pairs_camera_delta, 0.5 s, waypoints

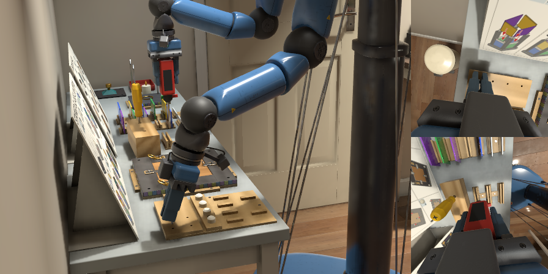R -118 -172 1697, 4 95 32, 96 -13 24, 46. L -77 162 1186, -29 93 24, -24 -31 92, 8. Base. Camera 585, -5 -94 -33

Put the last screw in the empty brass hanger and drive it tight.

R: position x=+0 y=-1 z=+0 rotation rx=+0.3 ry=-0.1 rz=-0.3 grip=-10 | L: position x=-7 y=-57 z=+98 rotation rx=-0.8 ry=+0.2 rz=+0.0 grip=-8 | base forward=+0 left=+0 turn_left=+0.0
